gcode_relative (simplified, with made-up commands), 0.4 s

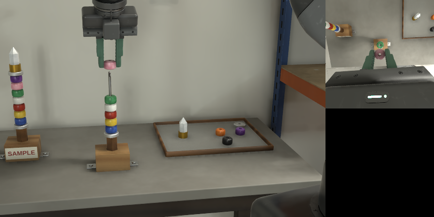R 621 203 264, 34 -7 -94, -20 -98 0, 26. Camera -311 465 465, 88 -37 -31, -38 -92 0

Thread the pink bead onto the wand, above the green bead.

G91 G1 X10.5 Y-2.2 Z-1.3 A0.0 B0.0 C0.0 S0.0
